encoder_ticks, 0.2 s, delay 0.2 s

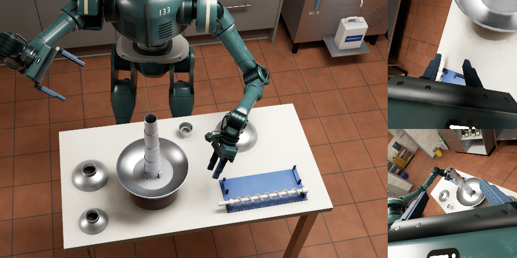R joints 74 39 -19 83 -73 94 -5, 516 -198 1292, 23 88 -42, 84 -40 -37, 110. L joints 32 39 -24 94 -125 73 -56, 569 256 900, 48 -33 -81, -87 -28 -40, 47. Torso joints 414. Base. Camera 1576 140 2470, -60 2 -80, -2 100 4
2890,2493,1832,2991,1213,3115,1995,110,2409,2491,1780,3114,630,2882,1408,47,414,0,0,2048

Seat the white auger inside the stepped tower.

2890,2493,1832,2991,1213,3115,1995,110,2441,2473,1688,3024,462,2840,1391,47,414,0,0,2048
